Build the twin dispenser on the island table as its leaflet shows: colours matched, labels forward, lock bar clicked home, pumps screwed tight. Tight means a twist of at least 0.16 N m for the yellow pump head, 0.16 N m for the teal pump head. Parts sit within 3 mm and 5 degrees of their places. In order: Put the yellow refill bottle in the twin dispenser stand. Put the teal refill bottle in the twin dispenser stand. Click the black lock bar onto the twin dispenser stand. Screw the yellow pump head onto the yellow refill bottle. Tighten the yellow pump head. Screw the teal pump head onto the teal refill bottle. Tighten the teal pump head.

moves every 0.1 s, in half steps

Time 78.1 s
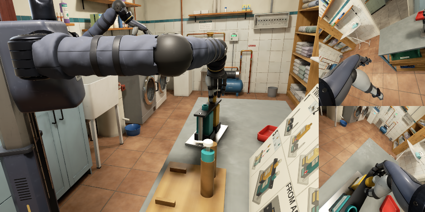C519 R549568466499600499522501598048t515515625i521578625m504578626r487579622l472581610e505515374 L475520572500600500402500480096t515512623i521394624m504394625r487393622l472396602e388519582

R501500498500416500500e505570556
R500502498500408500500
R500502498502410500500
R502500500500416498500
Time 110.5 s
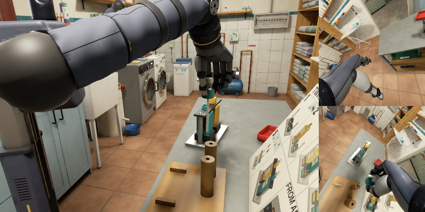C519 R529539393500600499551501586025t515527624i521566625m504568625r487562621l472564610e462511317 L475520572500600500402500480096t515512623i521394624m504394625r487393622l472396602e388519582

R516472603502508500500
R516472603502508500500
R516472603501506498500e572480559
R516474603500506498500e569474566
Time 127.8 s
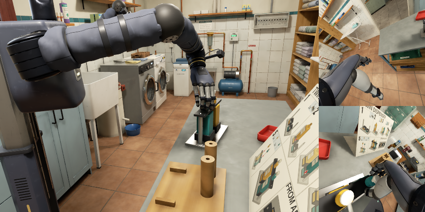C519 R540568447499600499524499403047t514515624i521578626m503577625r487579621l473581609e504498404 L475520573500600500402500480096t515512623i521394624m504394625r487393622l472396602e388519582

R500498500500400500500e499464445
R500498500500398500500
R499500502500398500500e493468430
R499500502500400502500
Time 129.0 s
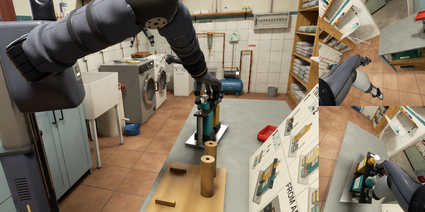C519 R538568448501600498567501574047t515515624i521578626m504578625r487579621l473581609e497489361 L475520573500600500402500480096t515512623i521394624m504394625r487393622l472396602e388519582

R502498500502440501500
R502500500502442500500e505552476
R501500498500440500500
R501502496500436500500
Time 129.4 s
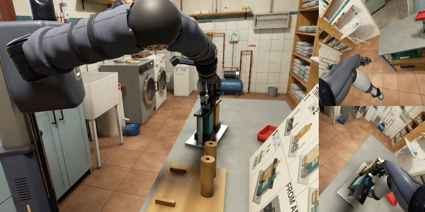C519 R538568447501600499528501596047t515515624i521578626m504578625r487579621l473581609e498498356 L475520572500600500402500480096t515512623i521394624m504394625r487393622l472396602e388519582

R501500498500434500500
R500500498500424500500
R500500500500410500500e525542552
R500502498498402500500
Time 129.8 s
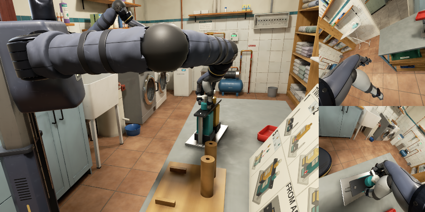C519 R539568447501600500467501594047t515515624i521578626m504578625r487579621l473581609e501510361 L475520572500600500402500480096t515512623i521394624m504394625r487393622l472396602e388519582

R500500498498398500500
R502502500498398500500e523516605
R502500500498398500500
R502500500498396500500e510500619
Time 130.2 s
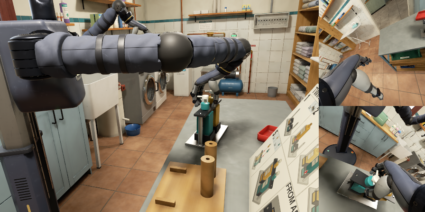C519 R539568447500600501410500544047t515515624i521578626m504578625r487579621l473581609e506514383 L475520572500600500402500480096t515512623i521394624m504394625r487393622l472396602e388519582

R502500500498398499500
R502498500496424499500
R501500498496466499500
hold
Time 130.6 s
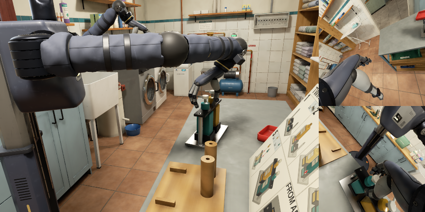C519 R539568447500600500400500502047t515515624i521578626m504578625r487579621l473581609e506514399 L475520573500600500402500480096t515512623i521394624m504394625r487393622l472396602e388519582

hold
hold
hold
hold
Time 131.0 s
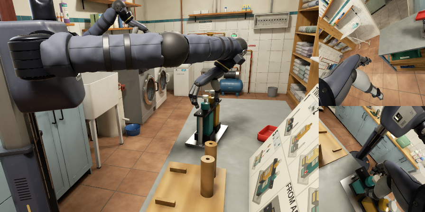C519 R539568446500600499400500502047t515515624i521578626m504578625r487579621l473581609e506514400 L475520573500600500402500480096t515512623i521394624m504394625r487393622l472396602e388519582

R500500502
hold
hold
hold
Rt500502500i500499500m500499500r500499500l500498500
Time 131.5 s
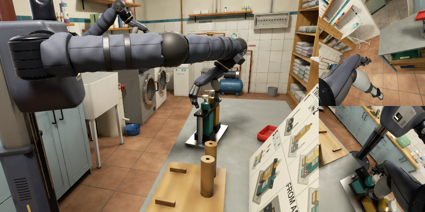C519 R539568447500600499400500502047t515515624i521578626m504578625r487579621l473581609e506514400 L475520573500600500402500480096t515512623i521394624m504394625r487393622l472396602e388519582

R500500500500496500500t500510500i500490500m500491500r500491500l500489500
R500500500500494500500t500513500i500488500m500488500r500488500l500487500
R500500500500494500500t500511500i500489500m500489500r500488500l500493500
R500500500500496500500t501503500i500498500m501499500l500495500
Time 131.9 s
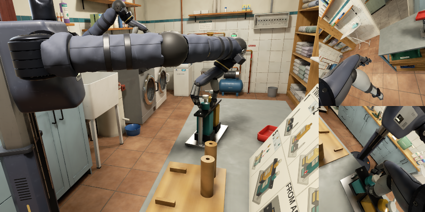C519 R539568447500600499400500498027t515525624i521568626m503567626r487566622l473569609e506514401 L475520573500600500402500480096t515512623i521394624m504394625r487393622l472396602e388519582

R500500500500500500500t501506498i500496498m501500499r500496500l500497500
R500500498500504500500t501511497i500494498m501499499
R500500498500506500500m500498499
R500500500500512500500t501510498i499493498m500497499r500499500l500498500
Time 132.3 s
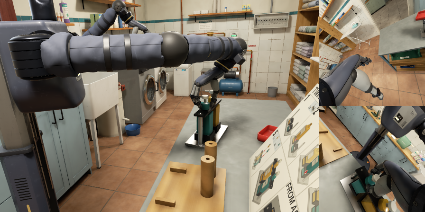C519 R539568447500600499400500501026t515527624i522568625m504568625r487564621l472566609e506514400 L475520573500600500402500480096t515512623i521394624m504394625r487393622l472396602e388519582

R498500500500548500500i499492498m500496499r500498500e505496452
R498500499500586500500l500498500
R497500497502604500500t502510498e498498381 Le500500500
R498500499502608500500
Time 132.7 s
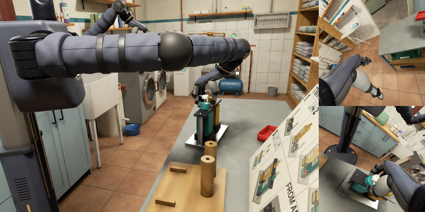C519 R539569447500600499420501560025t514527624i521567625m504567625r487562621l472564609e506514384 L475520572500600500402500480096t515512623i521394624m504394625r487393622l472396602e388519582

R498500500502608500500e481490385
R497500503502608500500
R497500503502606500500e469472407
R499500502502602500500e472448433
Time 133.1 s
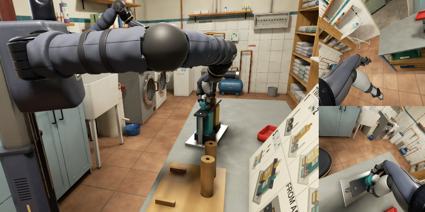C519 R538569447500600498488502599025t514527624i521567625m504567625r487562621l472564609e501510362 L475520572500600500402500480096t515512623i521394624m504394625r487393622l472396602e388519582

R499500502502588500500
R499500502502570500500e484438483
R499500502502562500500
R499500502502560500500
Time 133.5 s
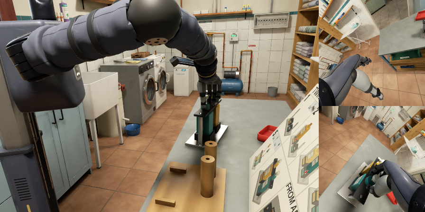C519 R538569447500600500541500591025t514527624i521567625m504567625r487562621l472564609e497496357 L475520572500600500402500480096t515512623i521394624m504394625r487393622l472396602e388519582

R499500502500558500500e494452518
R499500502500556500500e499482513
R500500502500558500500e505512503
R500500502500570500500t504511497i500494499e514540505
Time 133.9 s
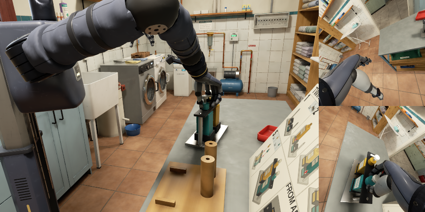C519 R538569448500600500576501565025t513527624i521567625m504567625r487562621l472564609e497491359 L475520572500600500402500480096t515512623i521394624m504394625r487393622l472396602e388519582

R502500501500588500500
R503500503500600500500
R503500503500606500500
R503500503500608498500e524504593
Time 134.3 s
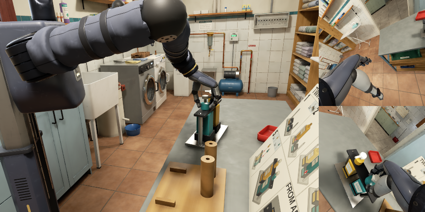C519 R539569448500600501600500495025t515527624i522567625m504567625r487562621l472564609e502495369 L475520572500600500402500480096t515512623i521394624m504394625r487393622l472396602e388519582

R503500503498608500500
R504500501498608500500e513502604
R504500501498610500500
R502500500498610500500e504522585
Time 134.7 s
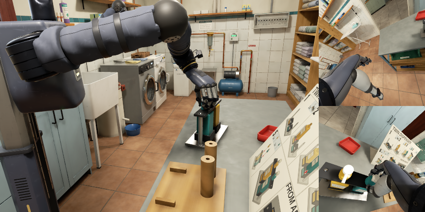C519 R539569448501600501565500424025t514527624i522567625m504567625r487562621l472564609e505497390 L475520572500600500402500480096t515512623i521394624m504394625r487393622l472396602e388519582

R502500500500608502500
R502500500500608502500e497526566
R500502498500608502500e492508568
R500500498499584502500e490500554
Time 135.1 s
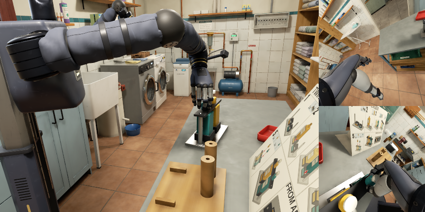C519 R540569447502600500491500400025t514527623i522567625m504567625r487562621l472564609e504501405 L475520573500600500402500480096t515512623i521394624m504394625r487393622l472396602e388519582

R500498500500540502500
hold
R500500498500502502500
Rt505511498i499493498
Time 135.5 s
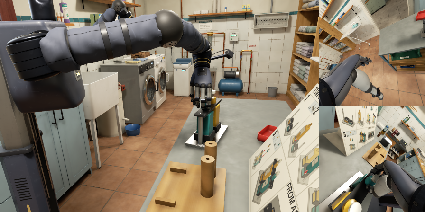C519 R540569447502600499482500402025t514527623i522567625m504567625r487562621l472564609e504501408 L475520572500600500402500480096t515512623i521394624m504394625r487393622l472396602e388519582

hold
Rt502505499i499497499m500498499
R500500500502496501500t499500500i501500500m500499500
R500500500502494501500t499498500i501501500m500502500r500502500l500502500
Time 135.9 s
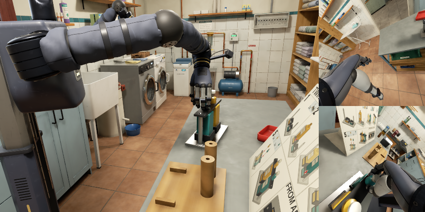C519 R540569447502600500483500401027t514526624i522568625m504568625r487562621l472564609e504501408 L475520573500600500402500480096t515512623i521394624m504394625r487393622l472396602e388519582

R500500500500494502500t500497500i500502500m500503500r500503500l500503500
R500500500500494502500t500497500i500504500m500504500r500505500l500505500
R498500500500494502500t500492500i500509500m500508500r500511500l500512500
R498500500500474500500t501492500i500508500m500507500r500511500l500512500
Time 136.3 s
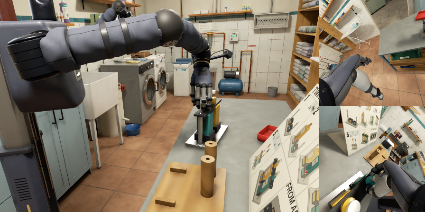C519 R540569448501600500490500401039t514521624i522574626m504574625r487570622l472573609e504501407 L475520573500600500402500480096t515512623i521394624m504394625r487393622l472396602e388519582

R498500500500436500500r500511500l500510500e500472475
R498500500500408500500
R498498499498400500500e498460449
R498498500498402500500
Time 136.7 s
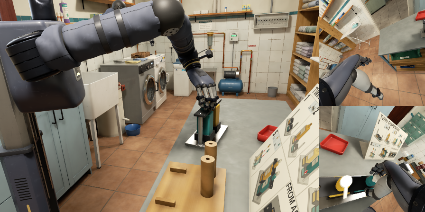C519 R539569448501600500555499416046t515516624i522578625m504578625r487578621l472580609e504493399 L475520573500600500402500480096t515512623i521394624m504394625r487393622l472396602e388519582

R498500500500402500500e494468433
R498500500500402502500
R498500499500402502500e491482418
R498500499500402500500
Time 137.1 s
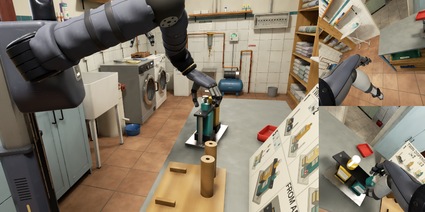C519 R539569448500600500597500477046t515516624i522578625m504578625r487579621l472580609e502488383 L475520573500600500402500480096t515512623i521394624m504394625r487393622l472396602e388519582

R498500499500400500500e485498411
R499500496500402500500
R500500498502404501500e481508422
R501500498502414501500
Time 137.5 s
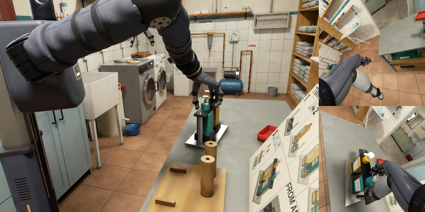C519 R538569448500600499587500549046t515516624i522578625m504578625r487579621l472580609e499488365 L475520572500600500402500480096t515512623i521394624m504394625r487393622l472396602e388519582

R503498497502430500500e485488471
R503500497500442500500
R502498501500446500500e498516482
R502498501502444500500e505558468
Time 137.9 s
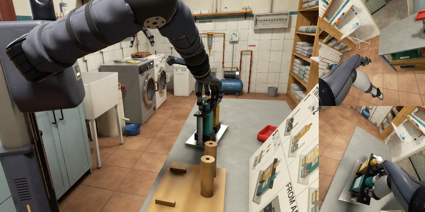C519 R538569448500600499556500583046t515516624i522578625m504578625r487579621l472580609e497489360 L475520573500600500402500480096t515512623i521394624m504394625r487393622l472396602e388519582

R503500497502442500500e506578466
R502502493500442500500
R501502498498438500500
R500500502498428500500
